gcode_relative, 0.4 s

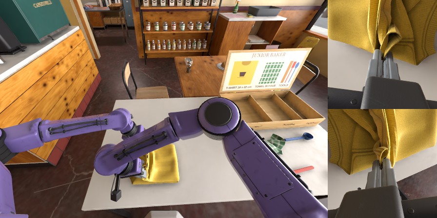R 308 90 73, 7 -38 -92, 4 -92 38, 4. L 445 97 74, -3 -38 -93, -5 93 -37, 5. Base. Head 0 46. Camera 131 0 652, 70 0 -72, 0 -100 0

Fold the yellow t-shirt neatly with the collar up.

T1 G91 G1 X-1.2 Y18.9 Z-29.1 A-0.5 B-0.4 C0.5 S0.0
T2 G91 G1 X-1.1 Y18.4 Z-29.3 A-0.8 B0.1 C0.4 S6.9
